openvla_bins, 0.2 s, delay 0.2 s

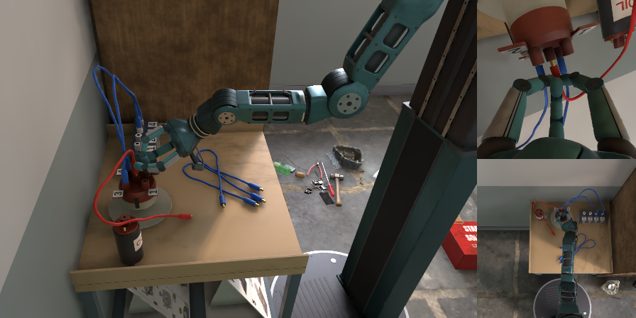R -235 3 884, -86 48 -18, 14 -13 -98, 8, tips 0 -10 152, 12 7 150, 12 -7 130. Base. Camera 705, 5 -79 -62

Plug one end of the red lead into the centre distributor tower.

128 129 129 128 128 128 13 128 128 128 128 128 128 128 128 128 128 128 128
